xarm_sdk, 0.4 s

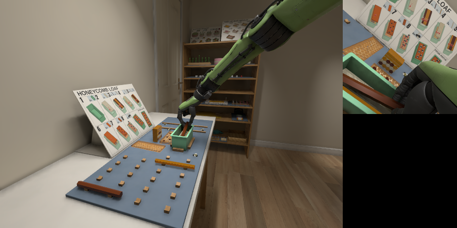R 10 -798 92, -9 -7 -99, 63 -77 0, 9, tips 15 35 124, 23 59 126, 7 59 125, -10 44 55. Base. Camera 470 -207 330, -52 -82 -25, -85 53 -1
arm.set_servo_cartesian([9.7, -798.1, 91.6, -179.8, 6.8, 39.3])
arm.set_gripper_position(82)
arm.move_thumb(14.7, 34.8, 124.3)
arm.move_index(23.4, 58.8, 125.6)
arm.move_middle(6.5, 59.2, 125.1)
arm.move_ring(-10.1, 43.6, 55.4)
base.move(0.0, 0.0, 0.0)

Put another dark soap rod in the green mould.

arm.set_servo_cartesian([11.0, -796.3, 91.3, -178.9, 7.1, 39.1])
arm.set_gripper_position(0)
arm.move_thumb(16.7, 46.8, 121.3)
arm.move_index(23.4, 52.8, 123.6)
arm.move_middle(6.1, 53.4, 122.9)
arm.move_ring(-10.1, 43.7, 55.4)
base.move(0.1, 0.0, 0.0)
